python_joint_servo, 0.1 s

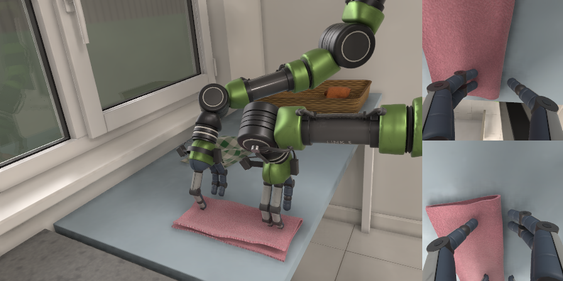R joints -25 24 57 36 -59 116, 566 67 807, 0 0 -100, -24 -97 0, 52, tips 0 -35 145, 12 34 147, -12 34 147. L joints -7 -9 97 40 -94 84, 385 113 806, 0 0 -100, -25 -97 0, 51, tips 0 35 146, 12 -34 147, -12 -34 147. Torso joints 709. Base. Camera 280 749 1231, 34 -87 -35, -94 -32 -12
right.servo_j([-0.439, 0.412, 1.000, 0.623, -1.026, 2.027])
right.gripper.move(0.052)
right.move_thumb(0.000, -0.035, 0.145)
right.move_index(0.012, 0.034, 0.147)
right.move_middle(-0.012, 0.034, 0.147)
left.servo_j([-0.122, -0.151, 1.700, 0.696, -1.634, 1.459])
left.gripper.move(0.051)
left.move_thumb(0.000, 0.035, 0.146)
left.move_index(0.012, -0.034, 0.147)
left.move_middle(-0.012, -0.034, 0.147)
torso.move(0.709)
base.move(0.000, 0.000, 0.000)

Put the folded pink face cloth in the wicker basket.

right.servo_j([-0.441, 0.426, 0.937, 0.642, -0.984, 1.993])
right.gripper.move(0.051)
right.move_thumb(0.000, -0.035, 0.146)
left.servo_j([-0.120, -0.146, 1.657, 0.694, -1.605, 1.432])
left.gripper.move(0.052)
